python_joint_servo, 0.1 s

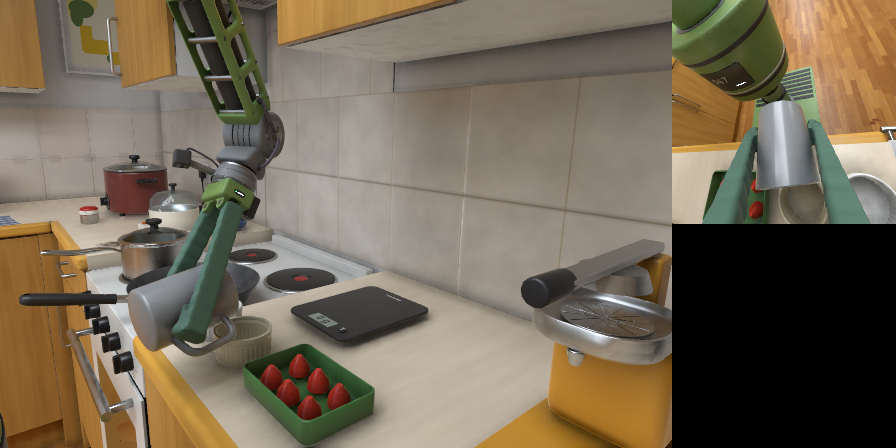R joints -29 47 99 2 71 26, 399 192 88, -55 -27 -79, -11 96 -26, 96. Torso joints 152. Camera 227 -391 351, 60 77 -21, 79 -61 1
arm.servo_j([-0.505, 0.827, 1.737, 0.030, 1.241, 0.457])
arm.gripper.move(0.096)
torso.move(0.152)

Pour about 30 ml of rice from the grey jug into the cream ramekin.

arm.servo_j([-0.506, 0.823, 1.739, 0.030, 1.239, 0.458])
arm.gripper.move(0.087)
